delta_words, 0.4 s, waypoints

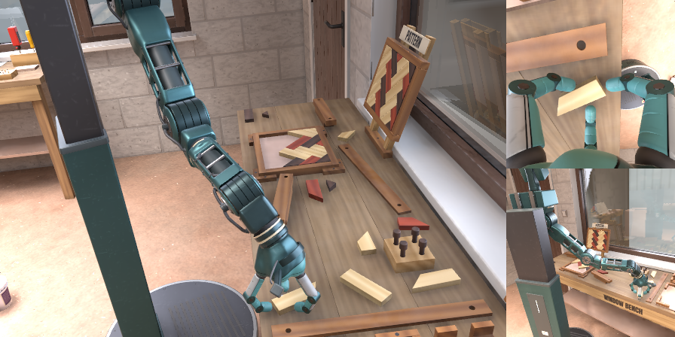R -4 670 664, 0 100 0, -81 0 58, 51, tips 0 -34 139, 29 17 139, -29 17 138. Base. Camera 1479, -5 48 88, 100 10 0

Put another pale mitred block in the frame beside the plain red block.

R right 1 down 2 near 1 tipaway 0 close 10t500506498i496498498m504498498 B500500500
